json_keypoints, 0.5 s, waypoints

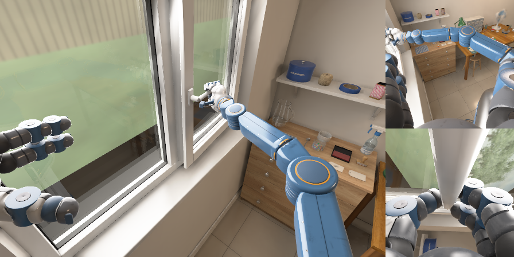R 845 -163 1420, 97 24 0, 0 0 100, 8, tips 0 -19 115, 17 11 114, -16 12 114. L 256 141 1611, 38 -90 -20, -92 -39 -1, 115, tips 0 72 116, 15 -71 117, -15 -71 117. Camera 67 -8 1789, 81 -8 -58, -10 -100 0
{"right": {"points": [728.2, -192.7, 1419.4, 844.6, -163.3, 1405.9, 844.5, -163.2, 1433.5], "thumb": [0.0, -18.7, 114.6], "index": [17.0, 10.7, 114.3], "middle": [-15.9, 12.2, 113.7]}, "left": {"points": [210.0, 249.2, 1634.5, 193.7, 114.7, 1610.8, 317.7, 166.8, 1611.5], "thumb": [0.0, 72.0, 115.6], "index": [15.2, -70.7, 117.3], "middle": [-15.2, -70.7, 117.3]}}

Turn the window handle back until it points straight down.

{"right": {"points": [752.2, -149.2, 1419.6, 870.7, -130.6, 1409.4, 870.7, -130.5, 1429.4], "thumb": [0.0, 0.2, 101.6], "index": [15.0, -0.8, 106.0], "middle": [-14.8, -0.9, 104.7]}, "left": {"points": [210.7, 248.7, 1634.6, 194.2, 114.2, 1610.8, 318.4, 166.3, 1611.5]}}
